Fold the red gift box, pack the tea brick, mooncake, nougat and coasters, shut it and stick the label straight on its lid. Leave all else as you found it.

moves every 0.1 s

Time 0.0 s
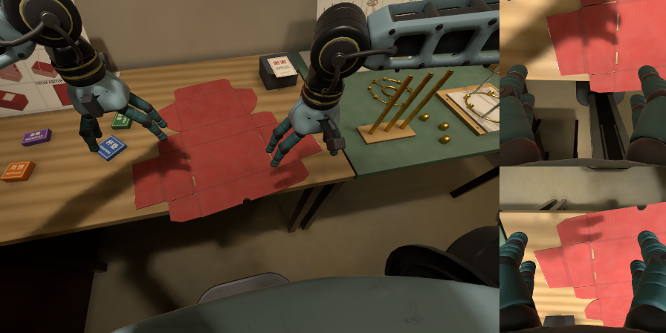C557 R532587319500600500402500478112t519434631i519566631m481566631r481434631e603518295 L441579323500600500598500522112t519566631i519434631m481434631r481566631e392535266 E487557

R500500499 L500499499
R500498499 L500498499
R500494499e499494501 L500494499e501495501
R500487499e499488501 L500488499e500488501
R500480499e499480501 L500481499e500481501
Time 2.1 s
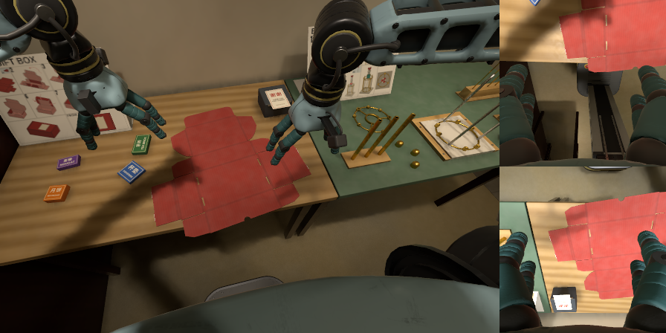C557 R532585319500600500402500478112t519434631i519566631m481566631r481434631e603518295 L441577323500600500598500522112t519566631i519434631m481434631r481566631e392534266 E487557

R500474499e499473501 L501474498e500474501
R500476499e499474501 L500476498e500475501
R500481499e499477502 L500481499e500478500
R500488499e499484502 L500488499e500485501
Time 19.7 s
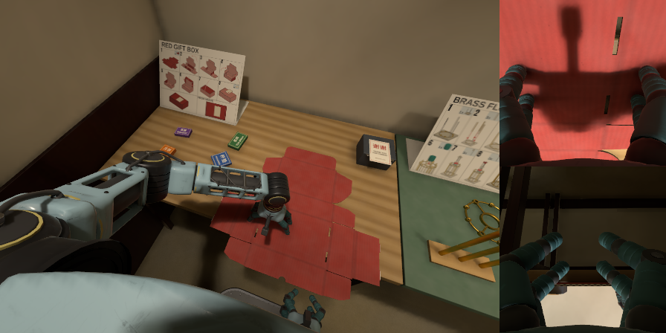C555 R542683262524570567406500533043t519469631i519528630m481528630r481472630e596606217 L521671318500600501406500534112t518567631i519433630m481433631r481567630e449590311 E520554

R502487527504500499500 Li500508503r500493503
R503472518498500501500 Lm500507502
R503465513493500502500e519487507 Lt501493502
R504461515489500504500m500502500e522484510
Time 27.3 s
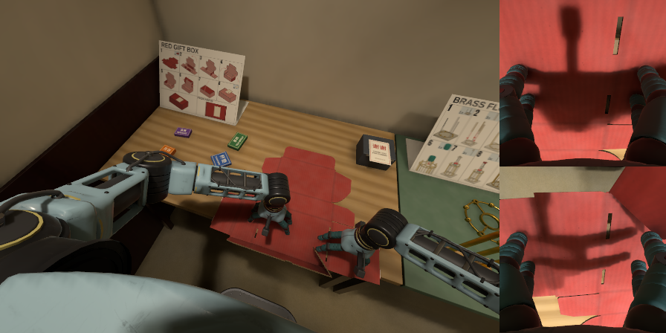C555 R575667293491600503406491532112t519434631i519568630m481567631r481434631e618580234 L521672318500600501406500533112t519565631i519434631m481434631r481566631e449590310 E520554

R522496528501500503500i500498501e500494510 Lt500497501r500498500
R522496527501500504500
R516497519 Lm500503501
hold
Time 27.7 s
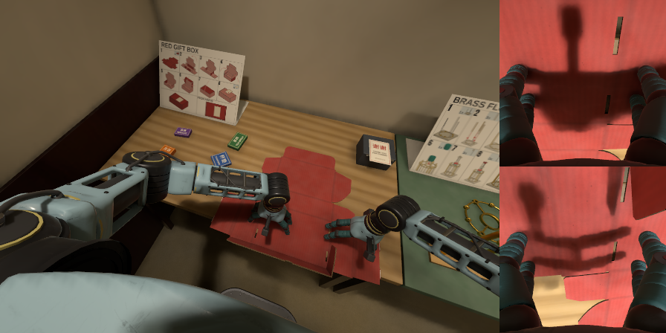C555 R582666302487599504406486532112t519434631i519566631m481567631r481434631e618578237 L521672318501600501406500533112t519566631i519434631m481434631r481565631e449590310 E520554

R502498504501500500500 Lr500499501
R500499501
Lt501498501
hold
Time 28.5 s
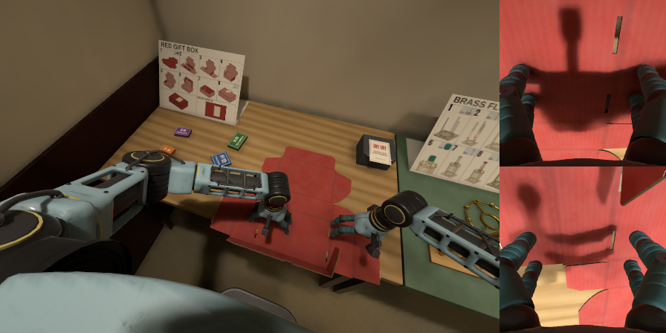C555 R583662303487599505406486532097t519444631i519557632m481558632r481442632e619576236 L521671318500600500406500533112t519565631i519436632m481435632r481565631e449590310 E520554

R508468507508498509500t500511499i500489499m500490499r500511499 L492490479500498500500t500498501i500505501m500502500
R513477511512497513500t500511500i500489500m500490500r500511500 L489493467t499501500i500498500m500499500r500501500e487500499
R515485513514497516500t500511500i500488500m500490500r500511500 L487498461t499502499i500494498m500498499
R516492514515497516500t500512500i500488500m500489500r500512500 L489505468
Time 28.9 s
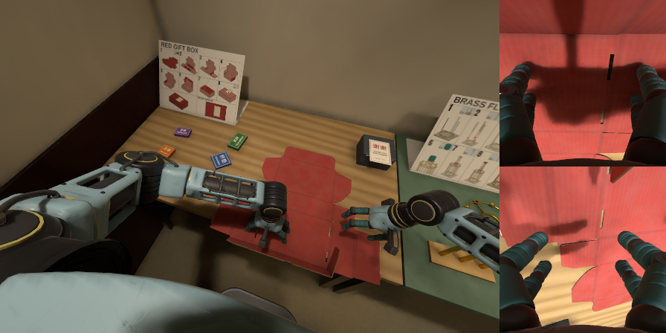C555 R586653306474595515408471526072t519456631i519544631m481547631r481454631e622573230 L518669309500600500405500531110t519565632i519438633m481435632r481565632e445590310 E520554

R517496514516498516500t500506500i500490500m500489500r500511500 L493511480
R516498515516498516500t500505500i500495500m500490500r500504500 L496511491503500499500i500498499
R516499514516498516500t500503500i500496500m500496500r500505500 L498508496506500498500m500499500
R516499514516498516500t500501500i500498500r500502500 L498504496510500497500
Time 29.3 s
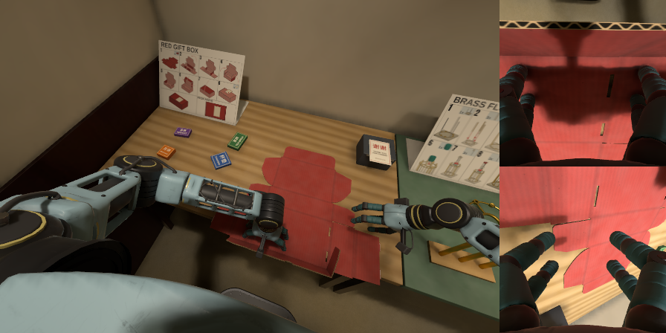C555 R592652312454583531416447515055t519464631i519536631m481536632r481463631e623574226 L516671304502600504405500531112t518566631i519434631m481434631r481566631e443592308 E520554

R516499514516498515500t500508499i500488498m500490498r500512498 L498503496512500496500
R512499511512498512500t500502500i500497500m500497500r500503500 L498504496513500496500
Rt500501500i500501500m500499500r500501500 L498504496513500496500r500500499
Rr500496500 L498504497512500496500
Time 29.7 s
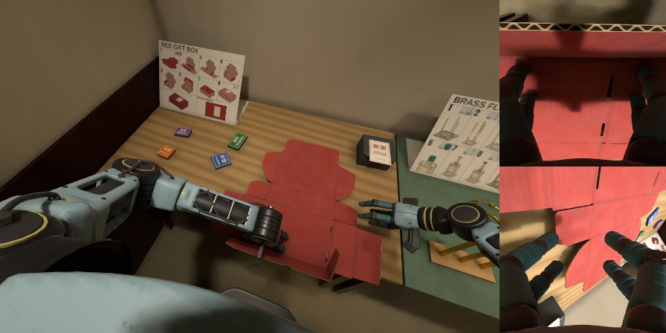C555 R595652316443572540424436507049t519467631i519532631m481533631r481468631e621578225 L516672304506598519405500531112t518566631i519434631m481434631r481566631e442593307 E520554

R499501500m500502500r500497500 L498503498510500497500
R499509502t500499500 L498503498507500498500t501500501
R498519506 Lm500500499
R496526509
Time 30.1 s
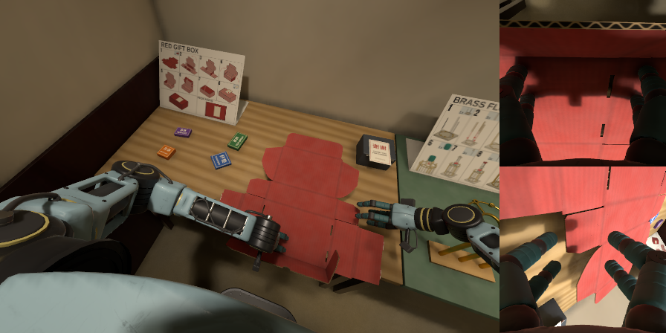C555 R596654317443571540424435506052t519466631i519534631m481534631r481466631e620580227 L516672303509596526405501531112t518566631i519434631m481434631r481566630e441594306 E520554

R493528510 Lt501499500
R488522510e489511516 Lr500500501
R481514510
R477506509
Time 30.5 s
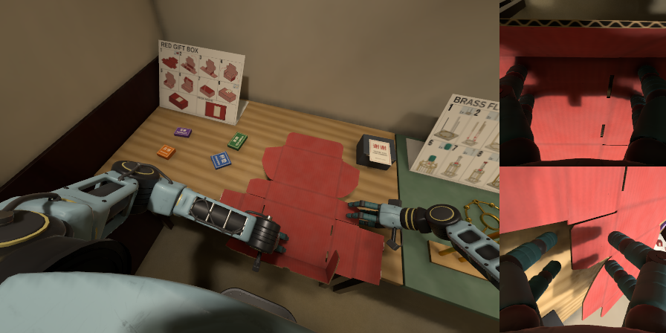C555 R591663321443571540424435506052t519466631i519534631m481534631r481466631e616584232 L516672303509596526405500531112t519566631i519434631m481434630r481566631e441594306 E520554

R474502508
R480500505 Li500500501m500500501
hold
R495499501 Li500500501r500499500
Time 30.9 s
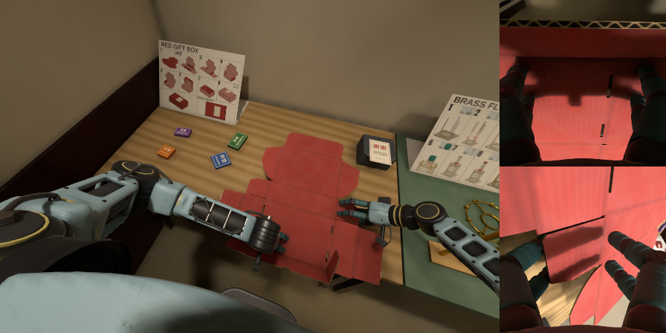C555 R586663322443572540424436506052t519466631i519534631m481534631r481466631e615585234 L516672303509596526405501531112t519566631i519434631m481433631r481566631e441594306 E520554

hold
hold
hold
Lm500501500
hold
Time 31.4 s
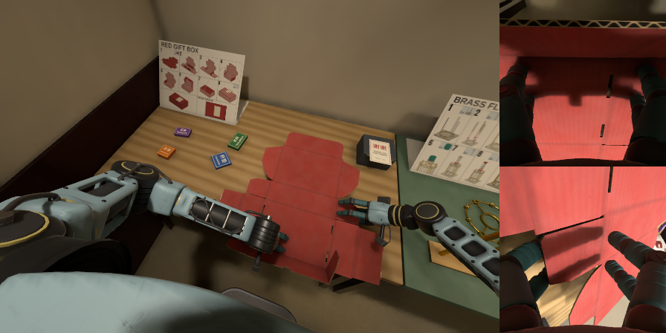C555 R585663323443572540424436506052t519466631i519534631m481534631r481466631e615585234 L516671303509596526405501531112t519566631i519434632m481434631r481566631e441594306 E520554

hold
R500499499 Li500500499
hold
Lt499500500
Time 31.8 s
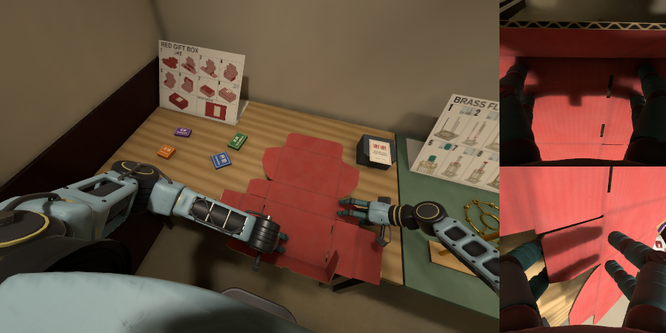C555 R585663322443572540424436506052t519466631i519534631m481534631r481466631e615585234 L516672303509596526405501531112t519566631i519434631m481434631r481566631e441594306 E520554

R499499500
Li500501500
R499499500 Lm500501501
L500502500499501501500t501500500
R499499501497500500500 L500502500497501501500
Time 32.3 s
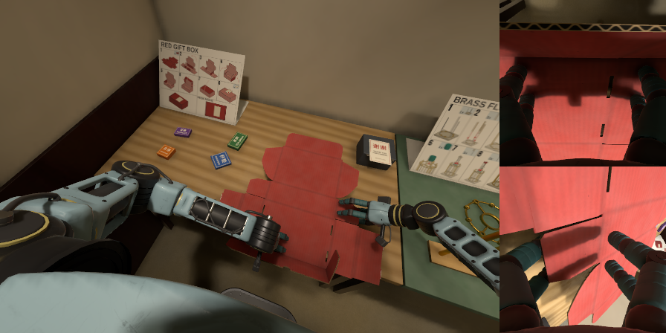C555 R585663323443572540424436507052t519466631i519534631m481534631r481466631e615585234 L516672303509596525405500531112t518566631i519434631m481434631r481566631e441594306 E520554

R499500501496500500500 L500502501494501502500
R498500502495500500500 L499501502491500503500t500499500
R498500501496500500500 L499501502489500504500
R498500501496500500500 L500501502487500505500i500500501m500501500
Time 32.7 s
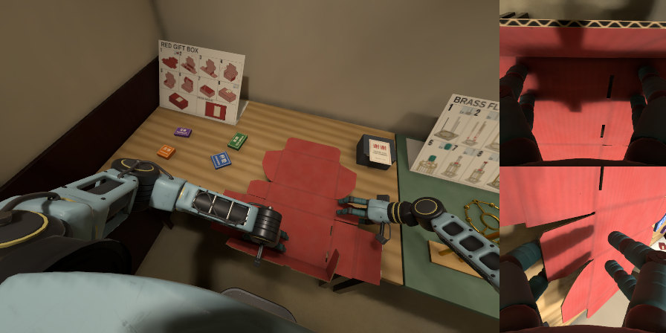C555 R585663323443573537424436510052t519466631i519534631m481534631r481465631e614585236 L516671303506598517405501531112t519566631i519434631m481434631r481566631e441593307 E520554

R499499501496500500500 L500501502487500505500
R499499501495501500500r500501500 L500501502487500505500
R498499502494501500500 L500499503489500504500
R498500502493500500500 L500493504
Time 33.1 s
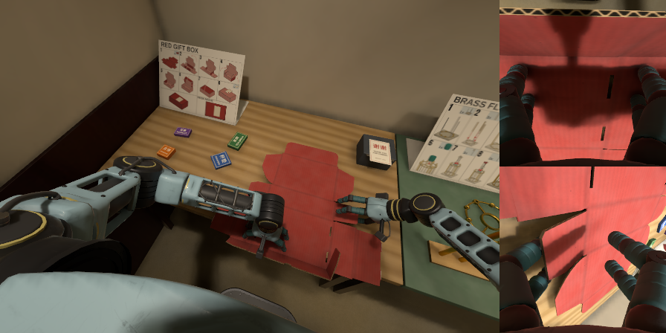C555 R585663324443575532424436514052t519466631i519534631m481534631r481465631e613585238 L516671304501600502405500531112t519566631i519434632m481434631r481566631e443592308 E520554

R498500502493500500500 L502490509
R498500502493500500500r500502500 L506490520e508491508
R498500501493501500500 L509494529499500500500
R498499502493500501500 L511497535m500499500
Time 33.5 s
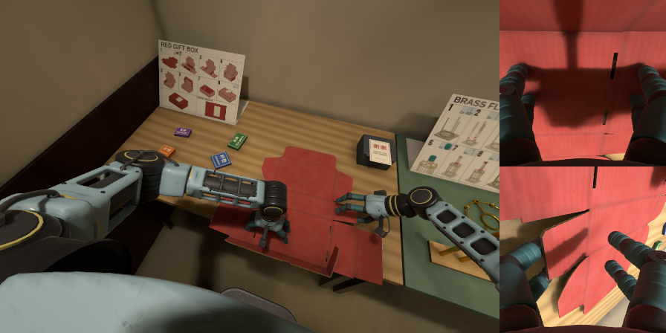C555 R585663324442577527425437519052t519466631i519534631m481534631r481466631e612584242 L518668309500600500405500531112t519566631i519434632m481435631r481566631e445589310 E520554

R498500502493500501500 L510501533
R498500502493500500500 L507507523
R494496502494500499500 L503511513
R487487504495500495500r500500501 L500513505m500501500
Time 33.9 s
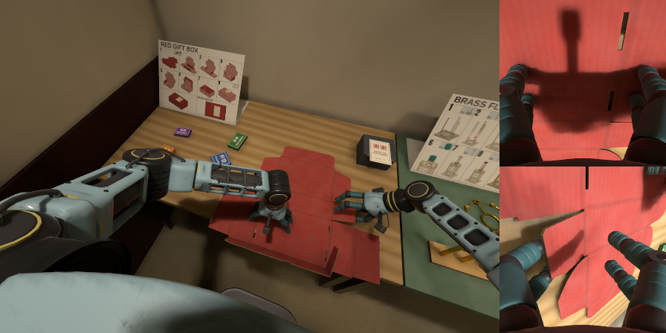C555 R583663325442579520425439525052t519466631i519534631m481534631r481466631e610584245 L521671318500600499405500531112t519566631i519434631m481433631r481566631e449589310 E520554

R478481506495500492500r500500501 L499511501
R472480509496500489500r500501500e503483513 L499508499i500500499r500501500
R467485511496500488500r500501499 Lr500499500
R464492513496500487500t500501500
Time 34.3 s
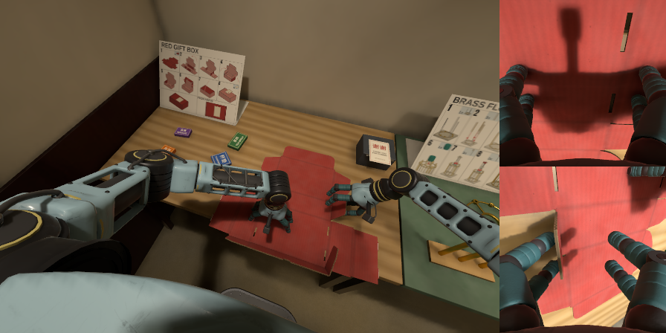C555 R575658329453587516418450527053t519465631i519534631m481534631r481465631e611579250 L521672319500600500405500531112t519567630i519434631m481433631r481567630e450590311 E520554

R463500512495500487500 Lt500499501
R465507512495500487500 L498507500r500498501
R469513511496500487500
R474516509496500487500r500502500 Li500500501m500502501
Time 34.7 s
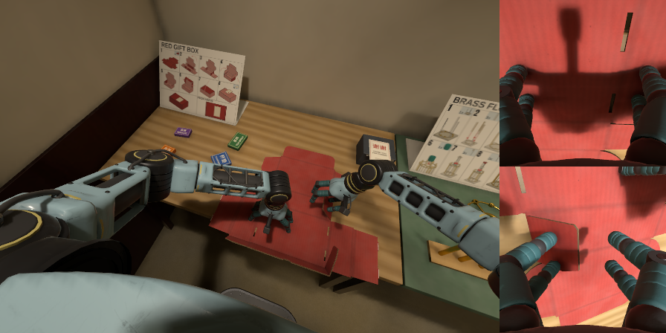C555 R564661332466594511411465530053t519465631i519534631m481534631r481465631e605578258 L522672319500600500405500531112t519567631i519434630m481433631r481567630e450589311 E520554

R479518507496500487500t500501500 Lt500498502
R483518505496500488500 Lr500497502
R487516504497500490500 Lt500497501
R492510502 Lm500502501
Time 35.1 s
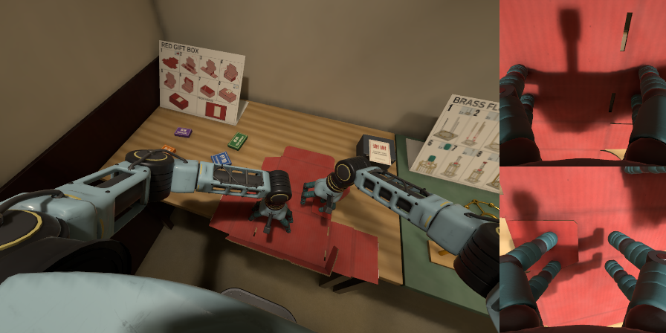C555 R559666334478597507408477531052t519466631i519534631m481534631r481466631e596579265 L522671319500600500405500531112t519567632i519434631m481433631r481567631e451589311 E520554

hold
Lm500503501r500497501
L498508499500500500500
hold
Rt500499500
Li500501500r500496501
Lt499497501
hold
R500501500 Lm500504502
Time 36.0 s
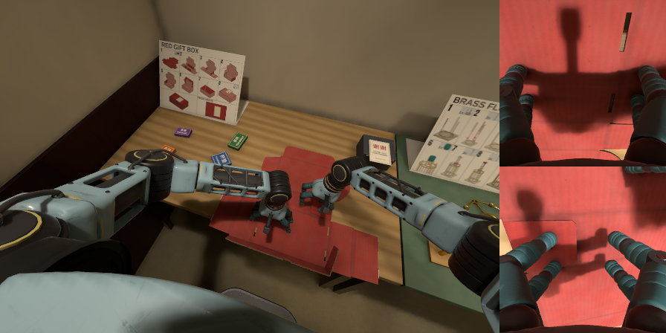C555 R559667334480598507407479531052t519466631i519534631m481534631r481466631e595580266 L522672319500600500405500532112t518566631i519433631m481433631r481566631e451589311 E520554

R500502501r500500501 Lt500497501
Lr500496502
Li500502501m500505502
hold
Rr500499500
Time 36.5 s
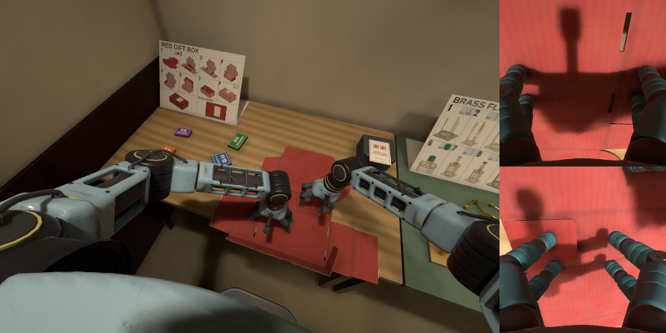C555 R559667334480598507407479531053t519466631i519534631m481534631r481467631e594580267 L522672319500600500405500532112t519566631i519433631m481433631r481566631e451589311 E520554

Lm500505502
R500500500500500500500t500504500i500496500m500496500r500504500
R505492498499500497500t500505500i500495500m500495500r500505500
R513483495498500493500t500505500m500495500e511486502 Li500502501m500506502
R520477491497500491500t500505500i500495500m500495500r500505500e517480500
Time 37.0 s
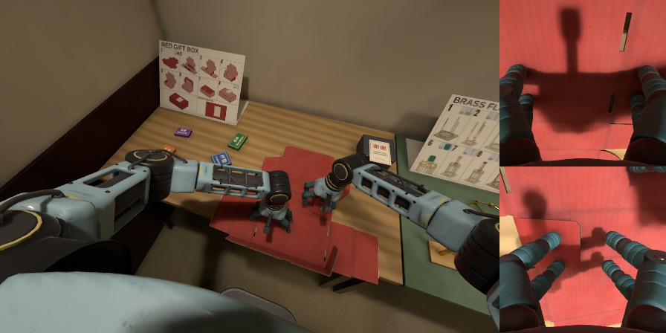C555 R561664333485599506406484531044t519470631i519530631m481530631r481471631e596578266 L522672319500600500405500532112t519566631i519434631m481433631r481567631e451589311 E520554

R525477487496500489500t500504499i500494499m500493499r500507498 Lr500495502
R527483487496500490500t500512497i500482495m500482495r500519495
R529489488496500491500t500519494i500472490m500472490r500528489
R530496490497500493500t500499501i500502501m500503501r500496501 Lt500496502
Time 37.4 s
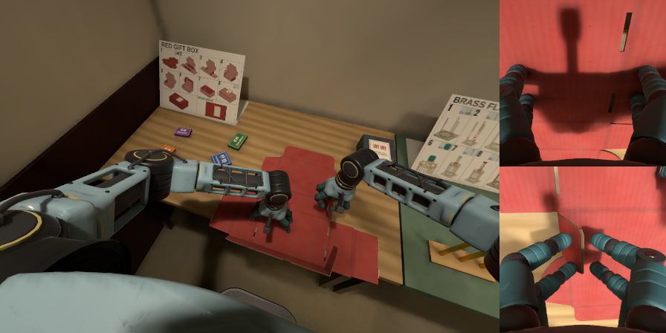C555 R571658329496600502405496532011t519485627i519511626m481511626r481490626e602572265 L522671319500600500405500532112t519566631i519434631m481434631r481567631e451589311 E520554

R530501492497500494500m500511503r500488503 Li500503501
R523502495i500517505m500517505r500481505 Lm500506502
Rt500495501i500509502r500491502
Lr500494502
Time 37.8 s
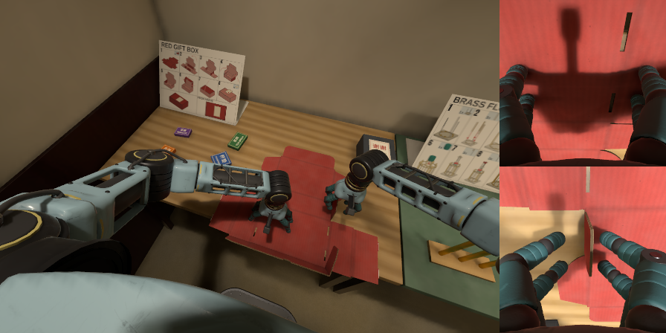C555 R578659327500600500405500532035t519474631i519525631m481525631r481474631e604571263 L522671319500600500405500532112t519567631i519434631m481434631r481567631e450589311 E520554

Rm500501500
hold
hold
Rm500493501r500506501
Rm500492500r500508500
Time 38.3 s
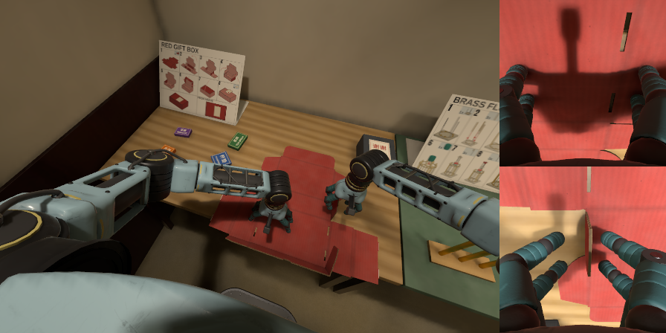C555 R578659327500600500405500532037t519474631i519526631m481526631r481474631e604571263 L522671319500600500405500532112t519566631i519434631m481434631r481566631e451589311 E520554

Rm500492500r500508500
Rm500490499r500509499 Lt499495501
Rm500491499r500509499 Lm500507503
Rm500491498r500509498
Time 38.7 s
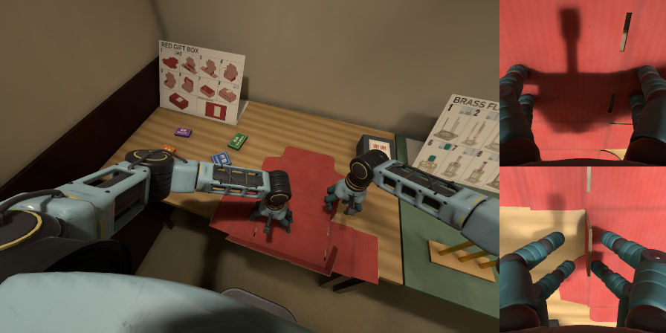C555 R578659327500600500405500532037t519474631i519526631m481517631r481483631e604571263 L522671319500600500405500532112t518566631i519434631m481434631r481566631e451589311 E520554

Rm500491498r500509498 Li500503502
Rm500491498r500509498
Rm500492498r500508498
Rm500493498r500508498 Lt500496502
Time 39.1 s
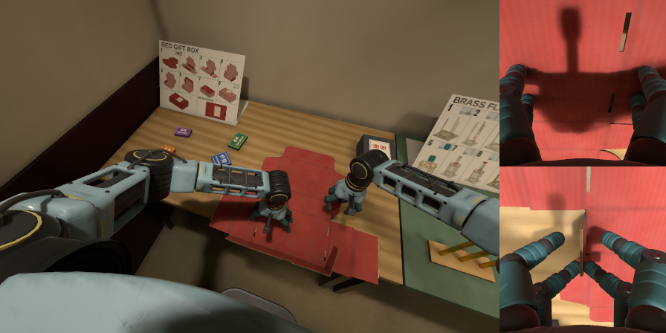C555 R578659327500600500405500532037t519474631i519526631m481507630r481492630e604571263 L522671319500600500405500532112t518566631i519433631m481433631r481566631e450589311 E520554

Rm500490496r500509497
Rm500489495r500510496
Rm500488494r500511495 Lr500494503
Rm500488494r500512494
R498498498 Lm500508503
R495494494
R491490487
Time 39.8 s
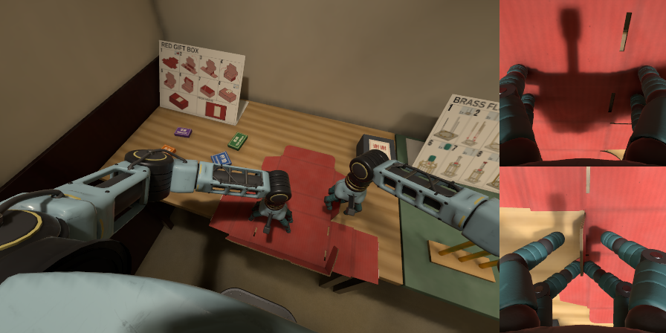C555 R577658326500600500405500532037t519474631i519526631m481507629r481493630e605571263 L522671319500600500405500532112t519566631i519434632m481434631r481567631e450589311 E520554

R489487479500501500500 Lr500493502
R489487472 Li500504501
R488489467e518491484 Li500504500m500508502
R488493465e516492485 L498508500m500508502
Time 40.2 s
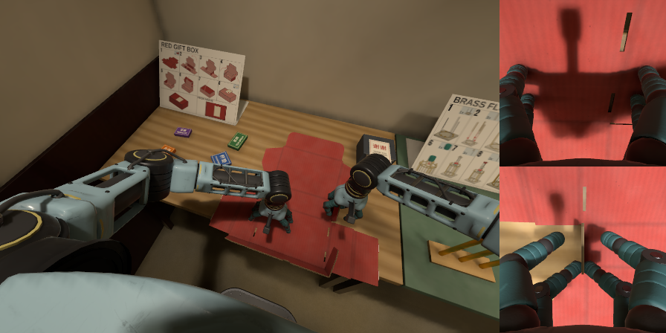C555 R574654319500600500406500533037t519474631i519526631m481507629r481493630e610569258 L521671319500600500405500532112t518566631i519434631m481434631r481566631e450589311 E520554

R487499463
R487505464 Lr500493502
R487511465
R489515469 Li500503502
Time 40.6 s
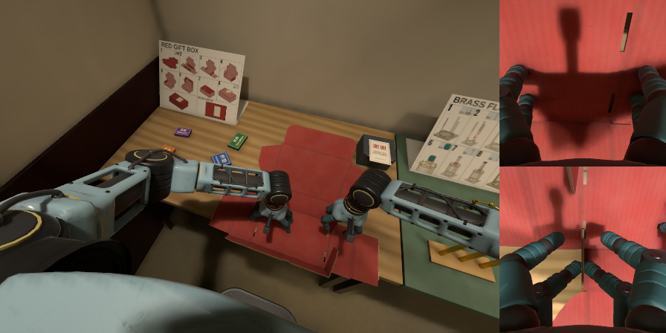C555 R570655307500600501406500533037t519474631i519526631m481507629r481493630e614568254 L522671319500600500405500533112t518566631i519434630m481434631r481566631e451589311 E520554

R491517473 Lm500508503
R492518478
R494516484
R496512489
